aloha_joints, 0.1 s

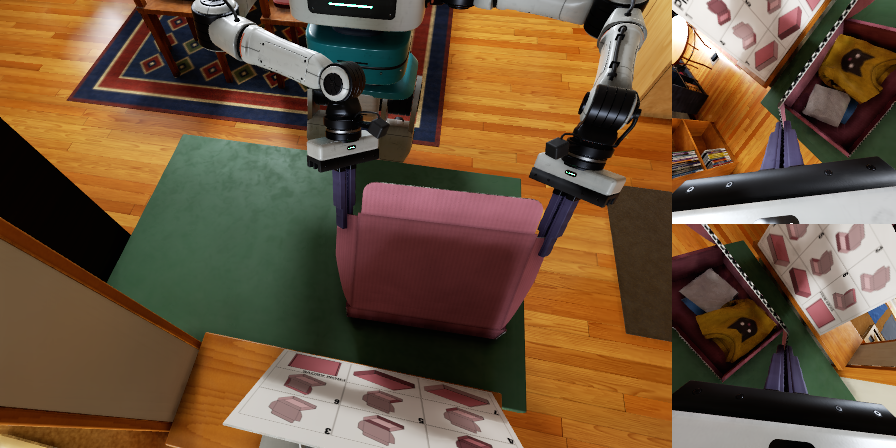R joints 100 -1 -94 69 -109 73 26, 621 83 238, 55 11 -83, 64 -69 34, 3. L joints 104 71 -99 86 89 -61 -28, 605 456 231, 56 -6 -82, -59 -73 -35, 2. Torso joints 329. Base. Camera 986 180 903, -46 -15 -87, -22 97 -5
[1.812, 1.244, -1.723, 1.503, 1.546, -1.058, -0.488, 0.02, 1.752, -0.009, -1.638, 1.210, -1.905, 1.275, 0.458, 0.02, 0.329, 0.000, 0.000, 0.000]

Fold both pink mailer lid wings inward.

[1.804, 1.256, -1.722, 1.537, 1.521, -1.048, -0.346, 0.02, 1.747, -0.026, -1.636, 1.214, -1.929, 1.289, 0.600, 0.03, 0.329, 0.000, 0.000, 0.000]
